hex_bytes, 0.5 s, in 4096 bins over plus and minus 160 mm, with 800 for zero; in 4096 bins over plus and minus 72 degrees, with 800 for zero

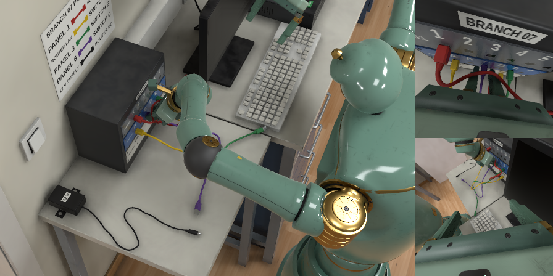R 173 1219 1260, -55 67 -50, -67 0 74, 110. L -140 1395 1098, -57 78 27, 42 0 91, 22. Base. Camera 1526, 1 81 59, 100 -1 0

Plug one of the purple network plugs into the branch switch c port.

8008008008008008000007FD80C52D7E27F9832C51800800800
